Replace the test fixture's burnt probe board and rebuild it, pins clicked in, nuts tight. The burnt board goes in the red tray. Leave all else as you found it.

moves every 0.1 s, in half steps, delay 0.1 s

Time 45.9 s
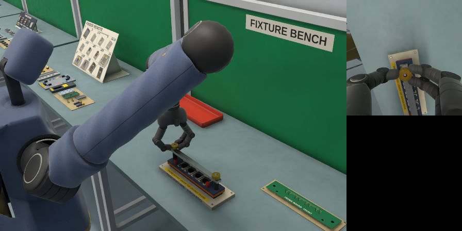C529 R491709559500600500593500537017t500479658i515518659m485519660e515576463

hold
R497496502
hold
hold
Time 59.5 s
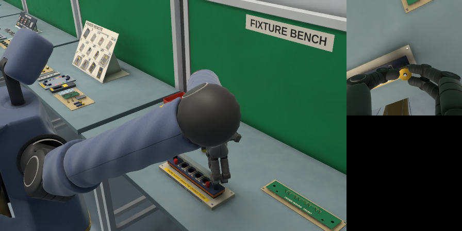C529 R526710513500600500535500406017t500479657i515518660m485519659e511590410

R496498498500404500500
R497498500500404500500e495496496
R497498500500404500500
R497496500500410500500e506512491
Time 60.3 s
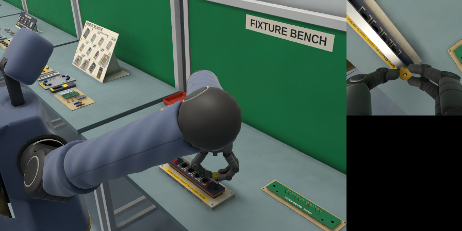C529 R526710512500600500600500491017t500479657i515518659m485519659e512591409

hold
R497498500500504500500t500509496i500492496m500493497
R499498498500506500500t500504499i500497499m500497499
R500498500500512500500t500499500i500501500m500501500
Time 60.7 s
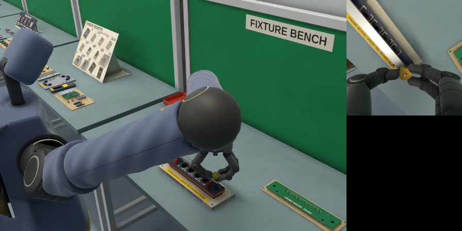C529 R526710512500600500599500490017t500478657i515518659m485519659e512591409

R498498501500520500500t500498500i500502500m500502500
R498496501500536500500t500497500i500503500m500503500
R498494501500554500500m500503500
R497494502500574500500t500499499i500502500e504508495
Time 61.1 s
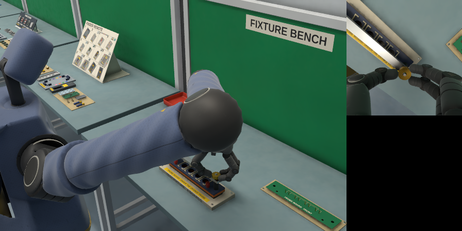C529 R526710512500600500595500470023t500475658i515520660m485521659e512592409

R497496502500588500500
R498498501500594500500t500500501i500502500e505510496
R498498501500594500500t500500501i500502500
R498498501499594498500e505510496
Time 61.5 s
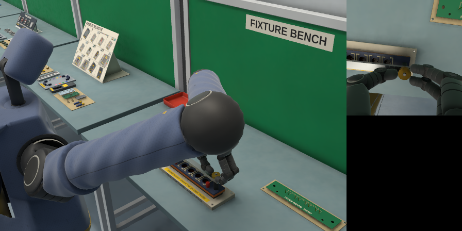C529 R526710512499600500557500418026t500474658i515522660m485523659e513593409

R498498501499594498500m500501500
R498496501500594500500m500501501e504510495
R498496501502596499500
R498496501502596499500e504510495
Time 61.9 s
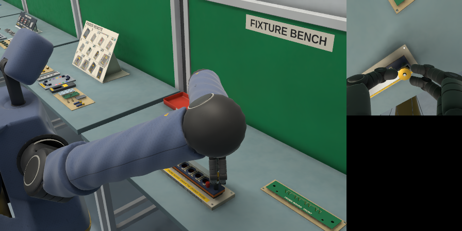C529 R527709512500600500481500402027t500475658i515524660m485524660e514595408

R497498500500594500500
R500498500500594500500e505510496
R500498500500594500500
R497498500500594500500e502510496
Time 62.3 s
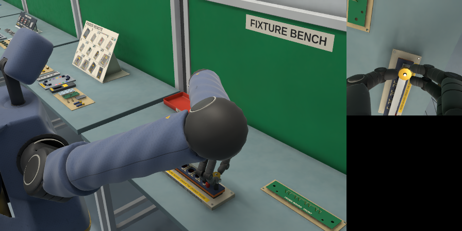C529 R527710512500600500428500431027t500475658i515524660m485524660e514596408

R497498500500594500500
R497496500500596500500e504510495
R497496500500596500500
R497498500500594500500e504510495
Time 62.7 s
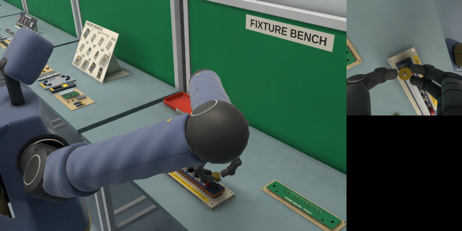C529 R527709512500600500400500495027t500475658i515524660m485524660e515598407

R497498500500594500500
R497496500500596500500e502510496
R497498500500594500500
R496498501500594500500e502510496
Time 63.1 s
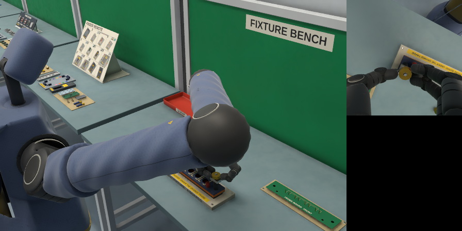C529 R527710512500600500421500561027t500475658i515524660m485524660e516599407

R496498501500596500500
R496496501500596500500e504510495
R497496500500594500500
R497498500500594500500e502508496
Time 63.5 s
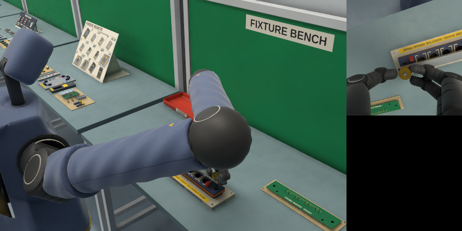C529 R527709512500600500488500599027t500475658i515524660m485524660e516601406

R496498501500594500500
R496496501500594500500e502510496
R496498501500594500500
R496498501500588500500e504510495
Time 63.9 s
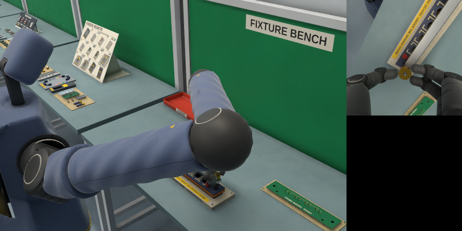C529 R526710512500600500555500583027t500475658i515524660m485524660e517602406

R496500501500576500500
R497500502500554500500
R498498501500526500500
hold
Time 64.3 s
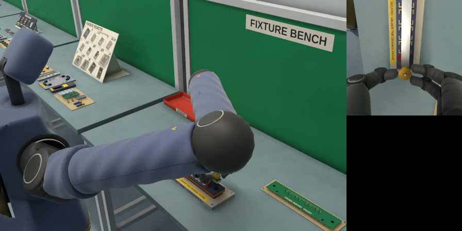C529 R526710512499600500584501554027t500475658i515524660m485524660e518603406

hold
R496498501
hold
Rt500504500i500497500m500497500
R498498501499496498500t500505500i500495500m500495500
R498498501499494498500m500495500
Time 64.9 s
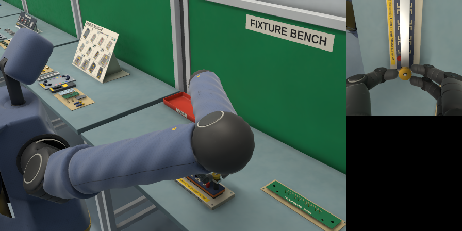C529 R526710512499600500584501554025t500475658i515523660m485523660e518603406

R498496501500490500500t500499500i500499500m500499500
R498496501500482500500t500501499i500499499m500499499e497500492
R498498501500466500500t500504497i500497498m500497498
R497498500500448500500
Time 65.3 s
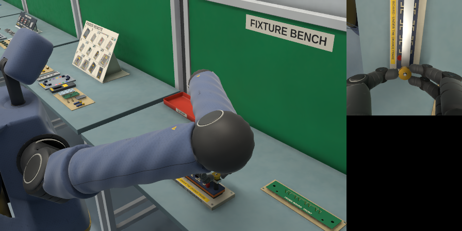C529 R526710512500600500579500561021t500476659i515520660m485520660e517603407

R497496500500428500500e498500494
R498496501500412500500t500505498i500497499
R498496501500406500500t500506498m500496499e496496498
R498496501500406500500
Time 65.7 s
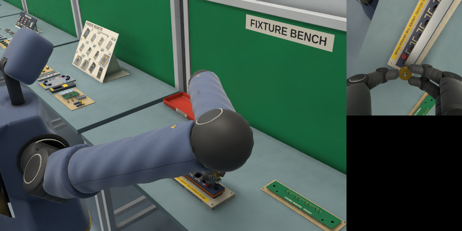C529 R526710512500600500531500595019t500478658i515519659m485519659e517602406

R498496501500406500500t500507497i500495498m500495498e497498500
R498496501500406500500t500507497i500494498
R498496501499404498500e497496500
R498498501499404498500
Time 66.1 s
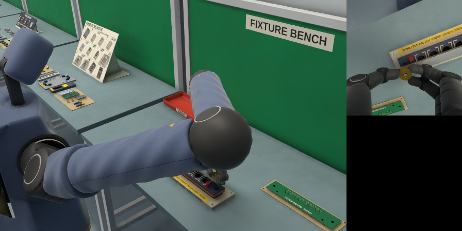C529 R527710512499600500470500595018t500479658i515519659m485519660e516601406

R497496502500406500500e498498501
R497496502500406500500
R497498502500406500500e498496501
R497498502499406498500
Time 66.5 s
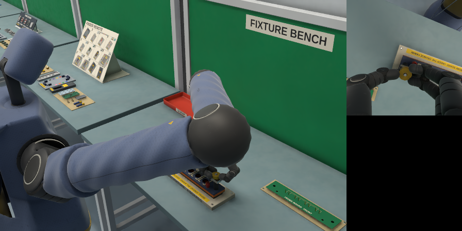C529 R527710512500600500411500545018t500479658i515519659m485519660e516599407

R497496502499404498500e497496500
R497498502500404500500
R496498501500404500500e496498498
R496496501500406500500
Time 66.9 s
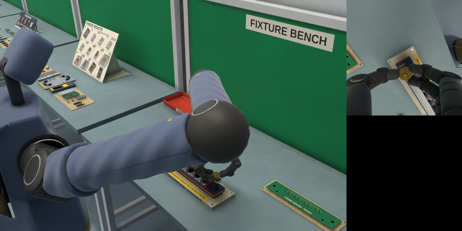C529 R527710512499600500401499485018t500479658i515519659m485519659e515598408

R496496501499406498500e499496498
R496498501500406500500
R496498501500406500500e498498494
R494498499500406500500
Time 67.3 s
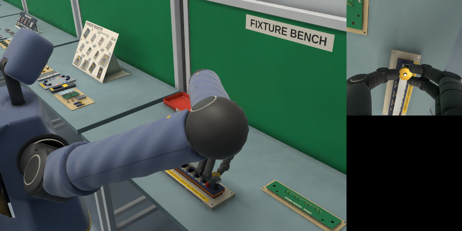C529 R527710513500600499435499424018t500479658i515519660m485519659e515596409

R494498499500404500500e495496496
R497498500500404500500
R496498498502406499500e495498496
R496498498502406499500
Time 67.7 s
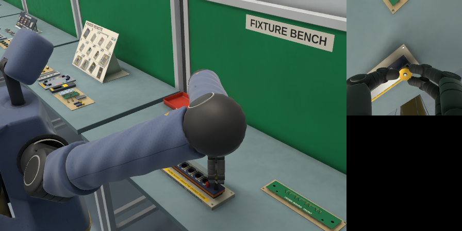C529 R526710513499600499500499400017t500479658i515519659m485518659e514595409

R496498498500406500500
R497498500500406500500e497498500
R497498500500404500500
R499498498500404500500e496498495
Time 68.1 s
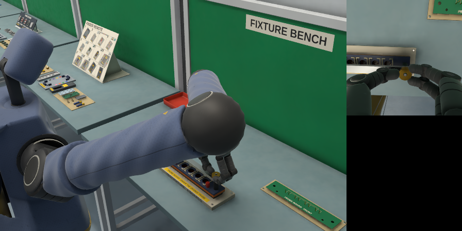C529 R526710513500600500571500430017t500479658i515519659m485518659e513593409

R499498498500410500500
R499498498500424500500
R499498498500446500500e498500497
R497498500500472500500
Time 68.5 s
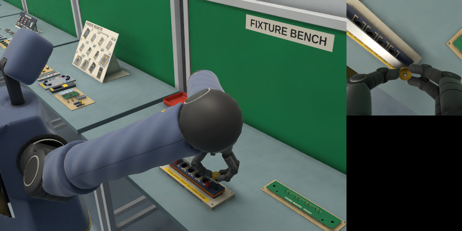C529 R526710512500600500599500484017t500479658i515519659m485518659e512592409

R498498501
hold
hold
R498498501500500500500
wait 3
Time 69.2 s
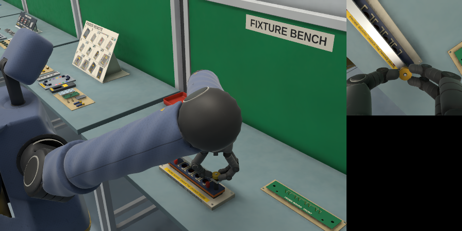C529 R526710512500600500600500492017t500479658i515519659m485518659e512592409

R498498501500504500500t500505498i500496498m500497499
R498498501500508500500t500501500i500499500m500499500
R498498501500512500500t500499500i500501500m500501500
R498498501499520498500t500498500i500503500m500502500
R498496501499536498500t500497500i500504500m500504500
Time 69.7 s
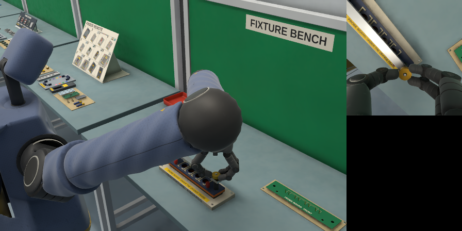C529 R526710512499600500599501487019t500477658i515519659m485519660e512592409

R497494502500554500500m500503500e501506494
R498496501500574500500
R498496501500588500500i500501500m500501500e504510495
R498498501502592499500i500501500m500501500
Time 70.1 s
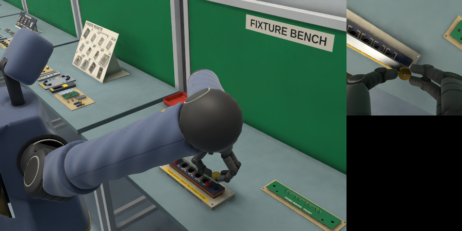C529 R526710512500600500587500450025t500475658i515523660m485522659e512593409

R497498502502594499500e504510495
R498498501500596500500m500501500
R498496501500594500500
R498498501500594500500e505512496
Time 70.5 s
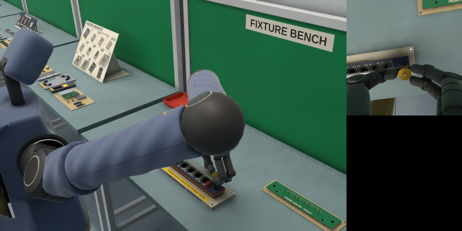C529 R526709513500600500525500403027t500474658i515523660m485523660e514595408

R498498501500596500500
R498496501500596500500e503508498
R498496501500594500500
R498496501499594498500
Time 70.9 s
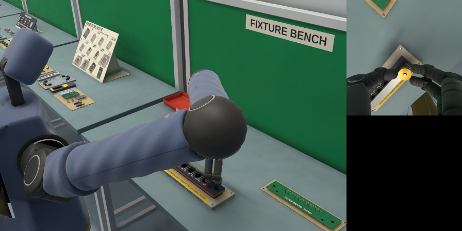C529 R527710512499600500456500410027t500474658i515524660m485524660e514596408

R499498498499594498500e504510495
R499498498500594500500
R497498500500594500500e502508493
R497498500500596500500
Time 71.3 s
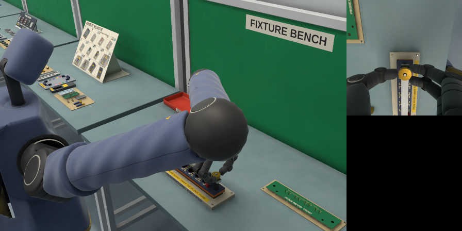C529 R527709512500600500412500452027t500474658i515524660m485524660e515597408

R497496500500596500500e502510493
R497498500500594500500
R497498500500594500500e504510495
R497498500500594500500
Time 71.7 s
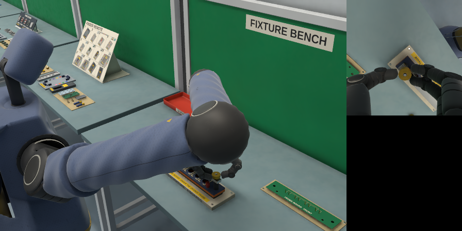C529 R527710512500600500402500521027t500474658i515524660m485524660e515599407

R497496500499594498500e504510492
R497498500499596498500
R496496501500594500500e502510493
R496498501500594500500
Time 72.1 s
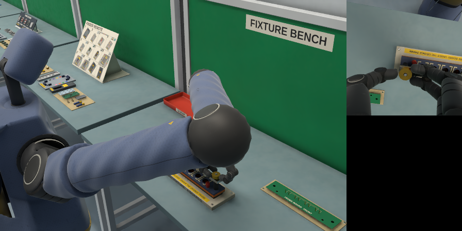C529 R527710512500600499440500580027t500474658i515524660m485524660e516600407

R496498501500594500500e502508493
R496498501502596499500
R496496501502596499500e501510492
R496498501500594500500
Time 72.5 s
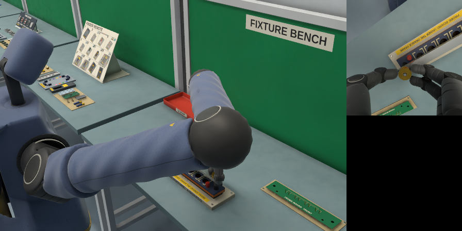C529 R526710512500600500506500600027t500474658i515524660m485524660e517601407

R497498502500594500500e503508498
R497498502500588500500
R496498501500574500500
R497498500500552500500e501508494
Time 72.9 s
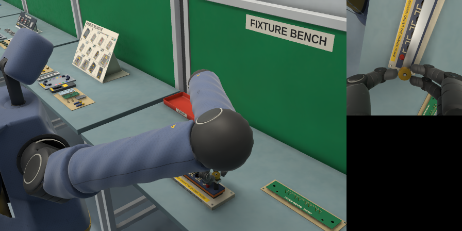C529 R526710512500600500568500573027t500474658i515524660m485524660e517602407

R497500500500526500500
hold
hold
hold
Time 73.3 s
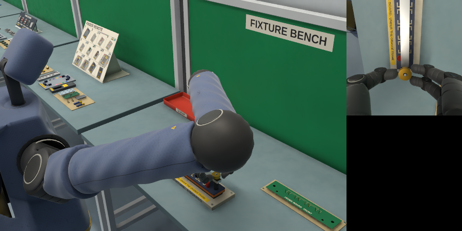C529 R526710512500600500584500554027t500474658i515524660m485524660e517602407

R498496501500498500500t500505500i500496500m500496500
R498496501500494500500
R496496501500488500500t500505500i500496500m500496500
R497498500500480500500t500499500i500501500m500501500
R498498501500464500500t500501498i500499499m500499499
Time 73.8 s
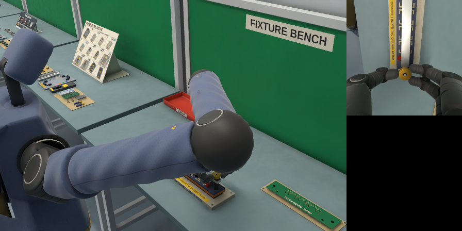C529 R526710512500600500581501558020t500478659i515520660m485520660e517603407

R498498501500446500500t500503497i500497498m500497498e498500497
R498498501500426500500t500505498
R498496501499412498500t500505498i500496499m500496499e499498496
R500496500500408500500t500505498e498496497
